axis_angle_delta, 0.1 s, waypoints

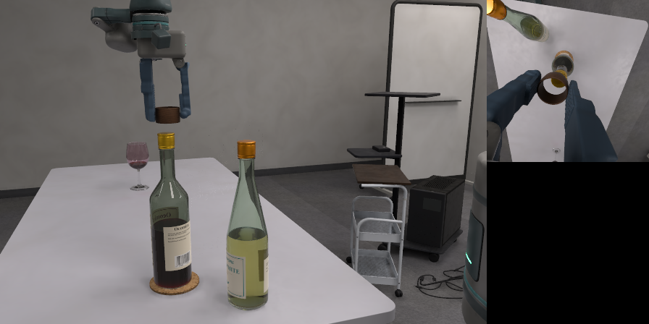R 703 116 343, 0 0 -100, 81 58 0, 44. Camera 195 731 417, 46 -87 -21, -89 -46 -1

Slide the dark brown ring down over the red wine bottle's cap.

position: 0.3 0.2 -1.1; rotation: 0.97 -0.23 0.00 0.1; gripper: 3.5
